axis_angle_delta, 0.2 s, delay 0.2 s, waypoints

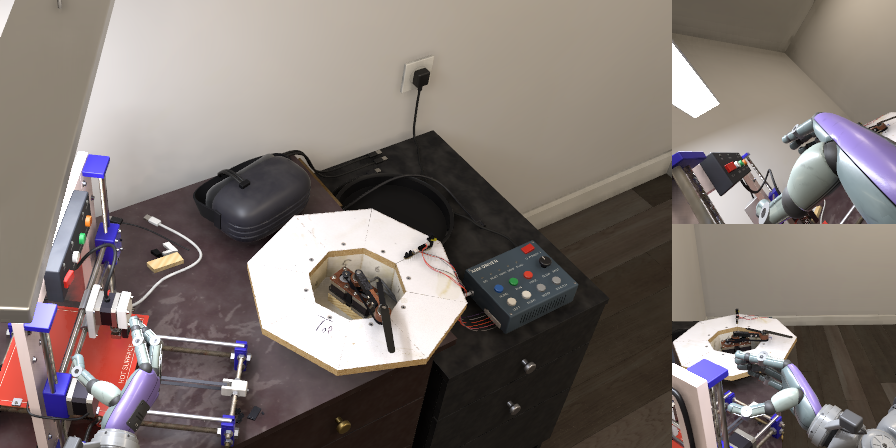R 669 242 297, 100 0 8, -3 -94 35, 79, tips 15 0 122, 21 94 122, 4 95 123, -12 95 120, -28 95 102. Camera -212 542 1441, 57 -44 -70, -54 -84 9

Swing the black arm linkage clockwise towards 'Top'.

position: 0.0 -2.6 3.4; rotation: -0.66 -0.72 0.22 18.5; gripper: 6.6; thumb: 0.0 1.2 0.1; index: 0.0 -0.7 0.1; middle: 0.0 -0.5 0.0; ring: 0.0 -0.3 0.0; little: 0.0 -0.3 0.1
